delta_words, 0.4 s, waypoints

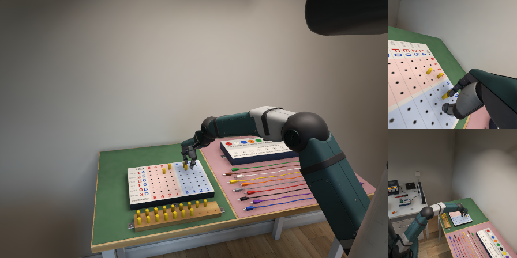R -3 616 906, 0 100 0, -57 0 82, 11, tips 15 29 124, 15 65 125, 7 44 72. Camera 692, 1 45 89, 100 -3 0

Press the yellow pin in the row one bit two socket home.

R right 2 down 24 near 1 tipaway 0 open 1t500500500i500499500m500500502
